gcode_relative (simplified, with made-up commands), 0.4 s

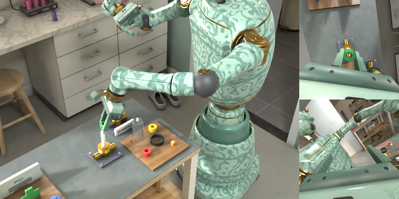R 387 -148 364, -33 94 -7, 87 28 -40, 110. L 672 182 162, 37 -4 -93, -7 -100 1, 31. Camera 939 1280 1141, -30 -73 -61, -92 38 -1

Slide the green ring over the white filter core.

T2 G91 G1 X7.1 Y-2.8 Z-4.7 A0.0 B0.0 C0.0 S0.0
